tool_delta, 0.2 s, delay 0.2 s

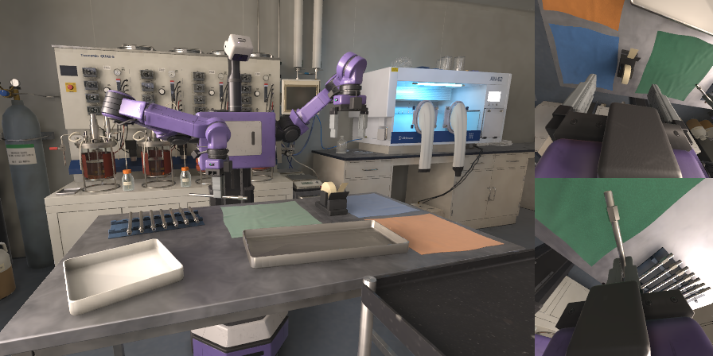R -165 250 958, 0 100 0, -22 0 -98, 9. L 267 49 972, 0 100 0, -96 0 -29, 94. Base. Camera 330, 0 20 98, 100 0 0

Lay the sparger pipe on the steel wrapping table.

R571449499500500470491 L500500500 B500500500
